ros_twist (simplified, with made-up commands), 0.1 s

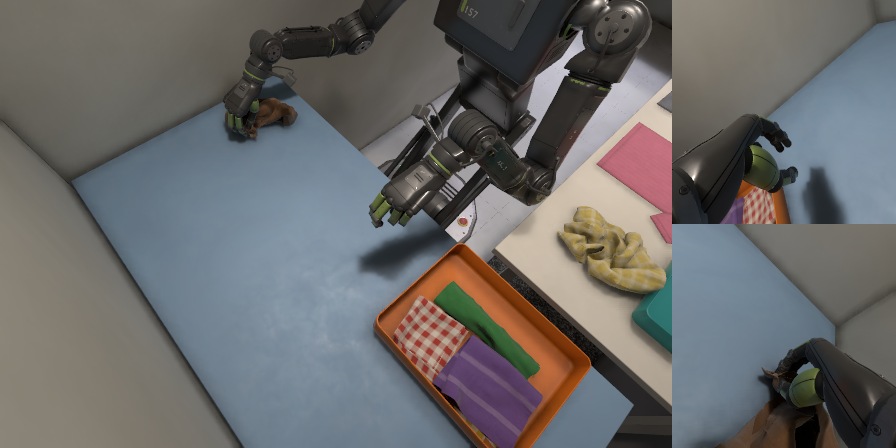R 565 -332 28, 6 0 -100, 99 14 6, 0, tips 16 44 121, 23 59 125, 5 59 124, -10 43 56, -22 42 51. L 531 159 181, 21 -2 -98, -97 9 -21, 30, tips 15 -24 125, 24 -69 125, 6 -70 125, -10 -40 66, -21 -39 60. Base. Camera 874 347 830, -34 -32 -88, -76 65 5

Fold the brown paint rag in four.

right_twist: {linear: {x: 0.002, y: 0.005, z: 0.041}, angular: {x: 0.00, y: 0.00, z: 0.00}}
right_gripper: {position: 0.000}
right_thumb: {thumb_x: 0.000, thumb_y: 0.000, thumb_z: 0.000}
right_index: {index_x: 0.000, index_y: 0.000, index_z: 0.000}
right_middle: {middle_x: 0.000, middle_y: 0.000, middle_z: 0.000}
right_ring: {ring_x: 0.000, ring_y: 0.000, ring_z: 0.000}
right_little: {little_x: 0.000, little_y: 0.000, little_z: 0.000}
left_twist: {linear: {x: 0.000, y: 0.000, z: 0.000}, angular: {x: 0.00, y: 0.00, z: 0.00}}
left_gripper: {position: 0.030}
left_thumb: {thumb_x: 0.000, thumb_y: 0.000, thumb_z: 0.000}
left_index: {index_x: 0.000, index_y: 0.000, index_z: 0.000}
left_middle: {middle_x: 0.000, middle_y: 0.000, middle_z: 0.000}
left_ring: {ring_x: 0.000, ring_y: 0.000, ring_z: 0.000}
left_little: {little_x: 0.000, little_y: 0.000, little_z: 0.000}
cmd_vel: {linear: {x: 0.000, y: 0.000}, angular: {z: 0.00}}
